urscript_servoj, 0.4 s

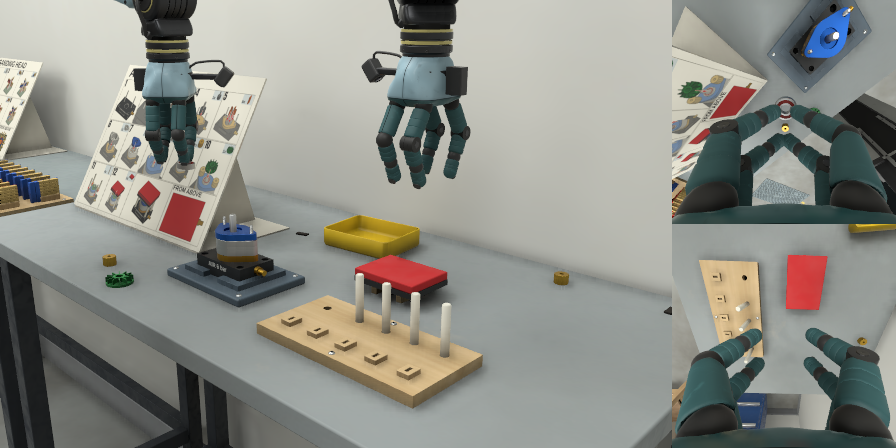R joints 86 62 -109 111 -100 70 -131, 424 -261 1069, 0 0 -100, 100 5 0, 44, tips 18 -30 131, 19 30 131, -19 31 131, -19 -31 131. L joints 74 43 -105 126 -115 78 -49, 317 114 1051, -1 1 -100, -72 -69 0, 9, tips 19 14 129, 19 -11 129, -19 -5 130, -19 5 130. Torso joints 932. Base. Camera -238 -785 1258, 67 68 -29, 71 -70 -1
servoj([1.4969, 1.0797, -1.8966, 1.9372, -1.7522, 1.2198, -2.2920]) # right
rq_move(154) # right
set_thumb([0.018, -0.030, 0.131]) # right
set_index([0.019, 0.030, 0.131]) # right
set_middle([-0.019, 0.031, 0.131]) # right
set_ring([-0.019, -0.031, 0.131]) # right
servoj([1.2868, 0.7578, -1.8268, 2.2065, -2.0081, 1.3545, -0.8545]) # left
rq_move(236) # left
set_thumb([0.019, 0.014, 0.129]) # left
set_index([0.019, -0.011, 0.129]) # left
set_middle([-0.019, -0.005, 0.130]) # left
set_ring([-0.019, 0.005, 0.130]) # left
set_torso([0.932])
set_base([0.000, 0.000, 0.0000])

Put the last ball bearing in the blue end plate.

servoj([1.4951, 1.0792, -1.8975, 1.9373, -1.7537, 1.2173, -2.2909]) # right
set_thumb([0.019, -0.031, 0.131]) # right
set_index([0.019, 0.031, 0.131]) # right
servoj([1.2295, 0.3968, -1.8230, 1.9511, -2.0147, 1.3495, -0.7806]) # left
rq_move(255) # left
set_thumb([0.019, 0.004, 0.126]) # left
set_index([0.019, 0.006, 0.122]) # left
set_middle([-0.019, 0.013, 0.119]) # left
set_ring([-0.019, -0.013, 0.119]) # left
set_torso([0.933])
set_base([0.000, 0.000, 0.0004])
